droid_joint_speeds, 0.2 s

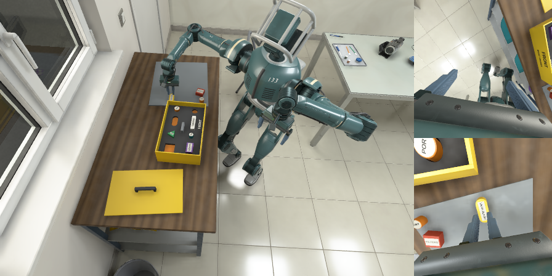R joints 72 90 -79 111 -93 83 -24, 354 -454 76, 0 0 -100, 70 -71 0, 18. L joints 134 56 -101 115 -57 103 -120, 348 231 323, 0 0 -100, 0 -100 0, 110. Torso joints 349. Base. Camera 976 427 1107, -43 -38 -82, -71 71 4

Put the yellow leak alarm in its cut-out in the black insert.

[-0.09, -0.01, -0.07, -0.04, -0.04, -0.14, 0.00, 0.60, 0.00, 0.00, 0.00, 0.00, 0.00, 0.00, 0.00, 0.00, 0.000, 0.000, 0.000, 0.00]
